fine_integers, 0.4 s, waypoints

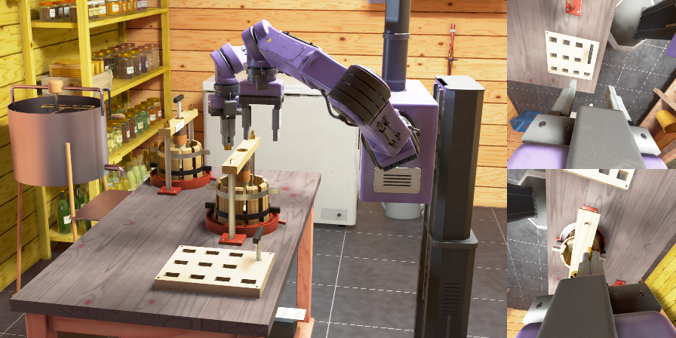R 469 -10 264, 0 -1 -100, 95 32 0, 5. L 360 220 341, 0 0 -100, -100 9 0, 56. Base. Camera 230 1738 712, 9 -95 -28, -100 -10 0
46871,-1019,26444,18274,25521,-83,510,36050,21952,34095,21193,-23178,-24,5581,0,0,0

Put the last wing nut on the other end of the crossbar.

44941,5676,26015,18704,25202,32,30,36064,21936,34126,21192,-23176,2,5581,1,0,2
